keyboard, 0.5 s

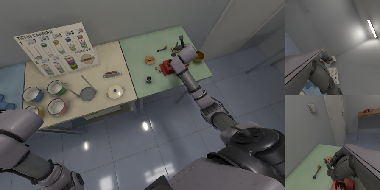R 224 582 556, -45 68 58, 87 17 47, 11, tips 16 36 125, 21 57 124, 5 67 125, -11 40 66, -27 38 60. L -549 301 101, -70 -9 71, 72 -9 69, 96, tips 15 12 123, 26 -105 124, 5 -106 125, -16 -106 122, -40 -102 103. Base. Camera 784, 0 93 36, 100 0 0

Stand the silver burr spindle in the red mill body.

R> a4 f20 s18 q2 x11
